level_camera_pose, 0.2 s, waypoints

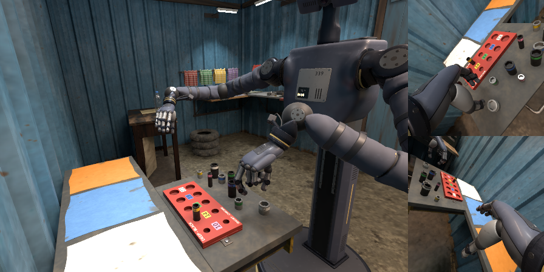R -171 255 948, -3 94 -34, -8 -34 -94, 96, tips 15 -12 123, 21 106 124, 4 106 125, -13 107 122, -28 104 102. L 122 320 532, -1 100 -1, 99 1 15, 42, tips 15 -18 124, 24 -76 126, 6 -75 125, -10 -40 66, -22 -39 60. Base. Camera 1207, -2 29 96, 100 5 0
R457564487497594466492466406096t500500500i500500500m500500500r500500500l500500500 L530580383499600499599501515042t500500500i500500500m500500500r500500500l500500500 B500500500

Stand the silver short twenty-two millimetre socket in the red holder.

L537582384500600500599500516043
